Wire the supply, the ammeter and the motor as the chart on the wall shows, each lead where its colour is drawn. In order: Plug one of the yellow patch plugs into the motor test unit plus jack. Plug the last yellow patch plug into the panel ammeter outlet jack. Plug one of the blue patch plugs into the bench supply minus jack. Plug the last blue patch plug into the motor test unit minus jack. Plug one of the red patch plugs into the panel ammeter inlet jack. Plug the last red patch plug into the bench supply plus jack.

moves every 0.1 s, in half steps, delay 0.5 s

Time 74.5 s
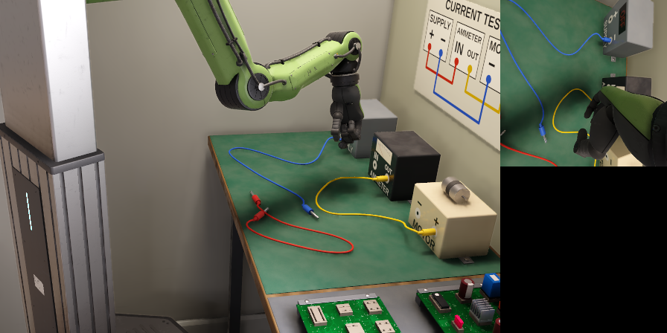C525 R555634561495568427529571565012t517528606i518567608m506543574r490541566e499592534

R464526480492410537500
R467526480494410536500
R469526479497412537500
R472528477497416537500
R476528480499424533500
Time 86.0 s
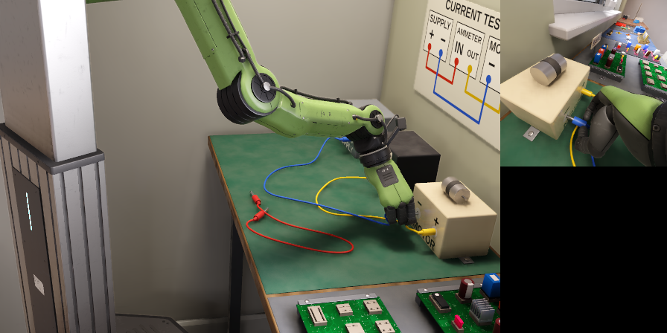C525 R587657525529592527527519406004t518533606i518559608m506544574r490541566e503585504

R505500501
R511500503t500505498i501494497m500500498r500500498
R516500504t501506497i501493496m500500497r500500497
R516500504i501492496
R516498504t502507496m500500498
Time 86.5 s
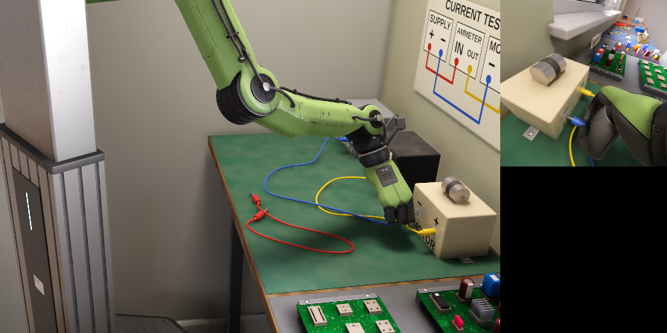C525 R587657525529592527527519406002t518534606i519558608m507544572r490541564e503585504

R516498504t502508496i502491496r500501499
Ri502491495
Rt503509496i502490495m500500499
Rt503510495i502489494
hold
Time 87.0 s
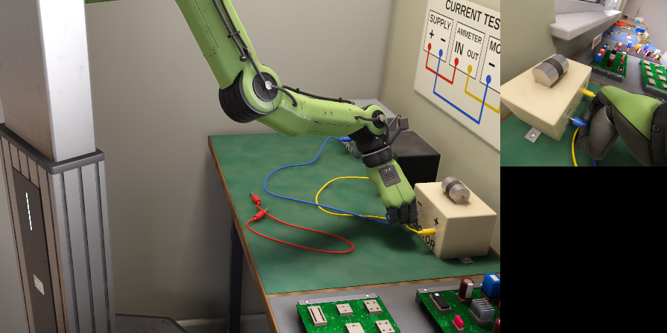C525 R589658525528592527527519406002t516534606i518557608m507544569r490541561e505585506

hold
R512500504t503512494i501488493m500500499r500500499
R518498506i501487492
Rt504513493i500486491
hold
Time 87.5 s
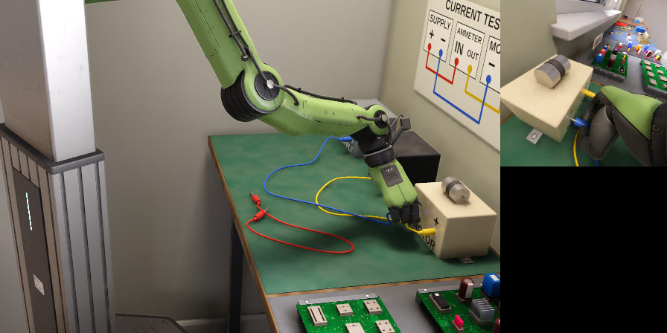C525 R589658525528592527527519406002t516534606i520557608m507544568r490542560e505585507

R509500504t505514492i503486491m500500499r500500499
hold
Rt505515492i503485490
R514500503
R516498504502500499500t505516491i503484489m500501499r500501499
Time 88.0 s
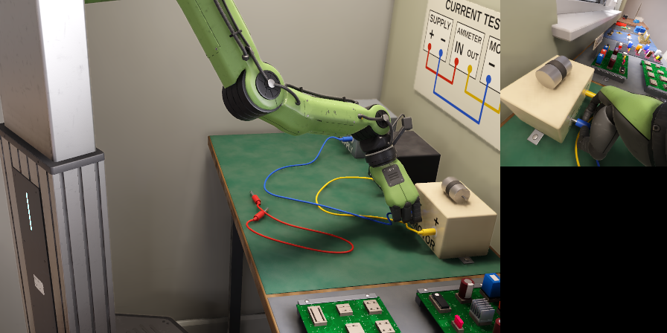C525 R590658525528592527527519406001t515534606i519557609m507544567r490542559e506585508

R518498506
Rt506517490i504483488m500501499
hold
Rt506518490i504482488m500500499r500500499
Rt506519489m500500499
R519498505i504481487m500500499
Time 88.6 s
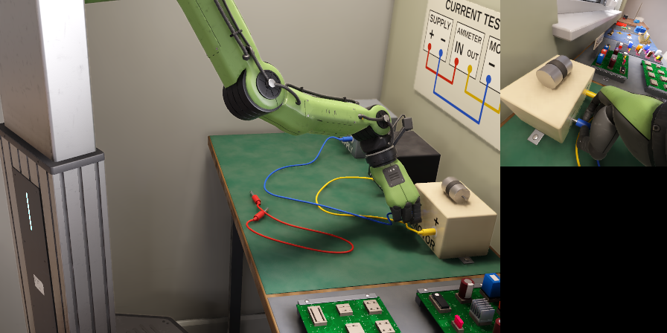C525 R590658525529592527526519405002t516534606i519557608m507544565r490542558e506585508

R522498505
hold
Rt504519489m500500499r499501499
hold
hold
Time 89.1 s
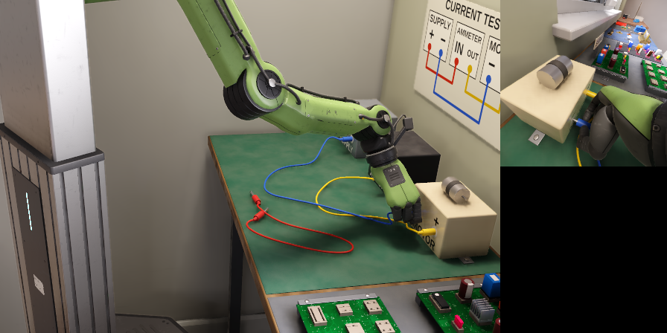C525 R591658525529592527526520405002t516534606i518557608m507545564r490543557e507585508

R519498505
R524498504
hold
hold
hold
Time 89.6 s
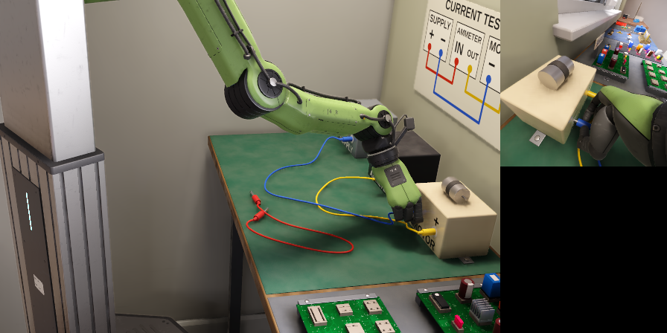C525 R591658526529592527526520405002t515534606i518557608m507545563r489544556e507585509

hold
R508498502t503510495i502490494
R501498502t500500499i500499500
R498500501t500498500i500501500
Rt500497501i500503500
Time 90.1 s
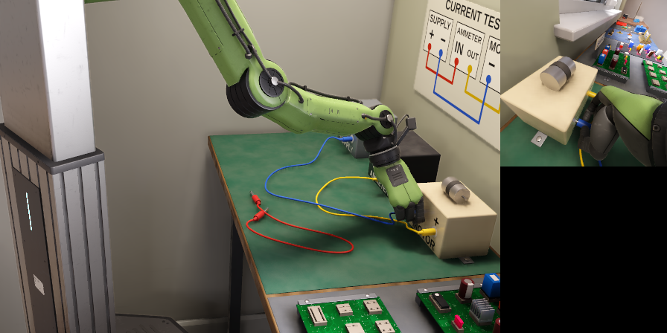C525 R592658526529592527526520405002t514534606i518557609m507545563r489544556e508584510

Rt500496500i500504500
Rt500494501i499507499m500499503r500499502
Rt502497500m500499507r500499505
R497500499t502500500i499503499m500498507
R479500496t502502500m499500506r501499505
R463500492t502504500i501496500m499500506r501498506
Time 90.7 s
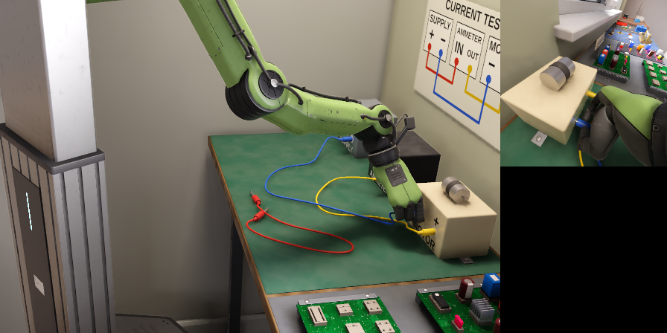C525 R592657526529592527527520406006t514531607i518560609m507545563r489544556e507585508

R467498492t501505500i500495500
R484498496500500500500i501495500m500500502
R496500500i500495500
R498502501t500502500i500495500
Ri500495500
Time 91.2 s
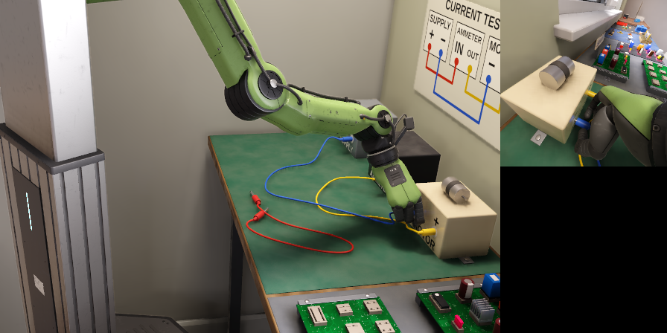C525 R588658525529592527527519406009t517530607i518564608m506543572r490541563e504585505

Rt500503500i501495500
Rt500503500i501495500
Rt500503500i501495499
R507500500t500504499i500499499
R514500503
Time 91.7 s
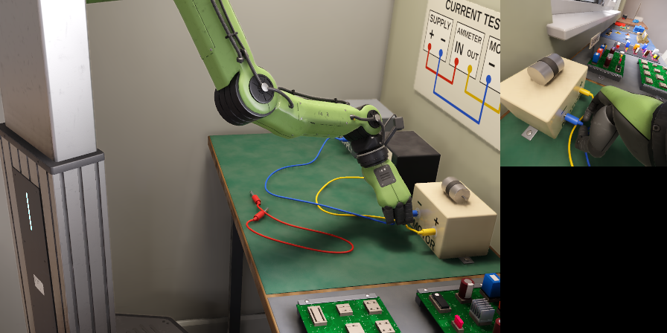C525 R586657525529592527527519406001t517534607i518557608m506543574r490540566e502586504

R516500504t501503498i501496498
R516500504t502509494i502490494m500500498r500500498
R519500505t503515490i503483489m500500497r500500497
R522498505t505520487i504480485m500500497
R526498508i504481486m500500497r500500497
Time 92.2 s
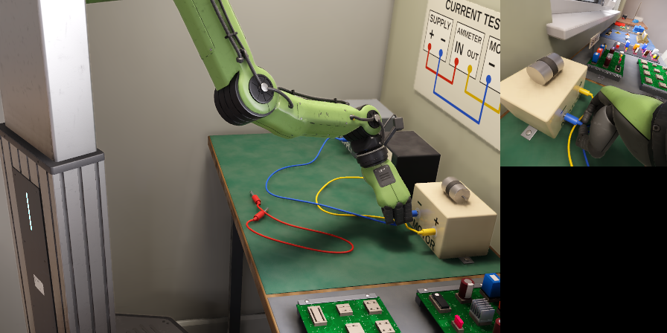C525 R586657525529592527527519406000t517536607i519554609m506543574r490540566e503585504

R527498507m500500497r500500497
R526496508m500500497
Rm500500497r500500497
R526498508m500500497
hold
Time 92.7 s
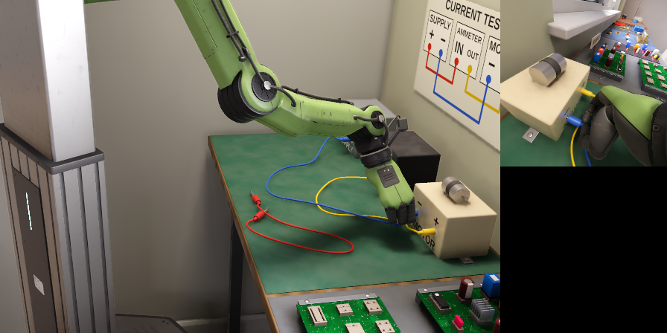C525 R588658524529592526526519405000t515536606i519553608m506543571r490540563e505585506

Rm500500497r500501498
R529498508
R531498509
Rm500501499r500501499
hold
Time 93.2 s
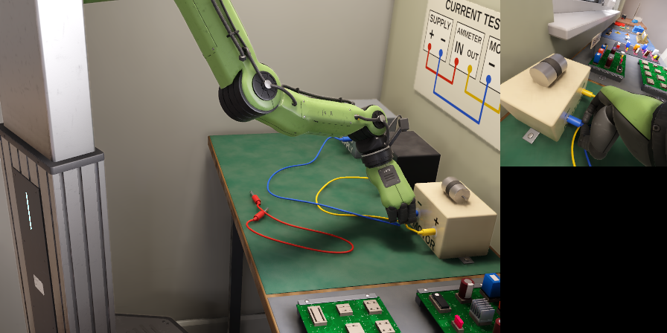C525 R588658525528592526526519405000t515536606i519553608m506543566r490541559e505585507

hold
R518498506
R508498505
R500498504
R495498503t505519488m500501500r499501500
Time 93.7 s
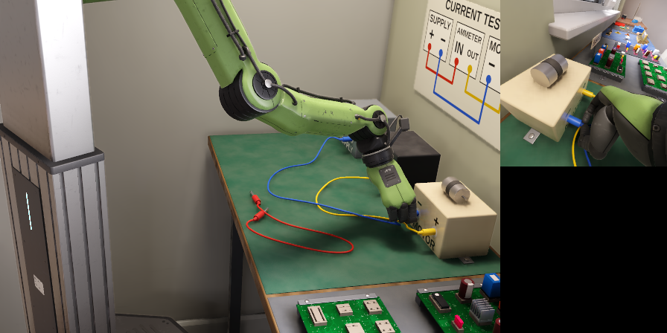C525 R589658525528592526526519405000t515536606i519553608m506544563r490542556e505585507

R498498504t504513492i503488490m500500502r500500502
R502498503t503501498i500502497m500500504r500499505
Rt502492501i498512499m500499509r500497509
Rt502491501i498514500
R503500501t501490503r500499505
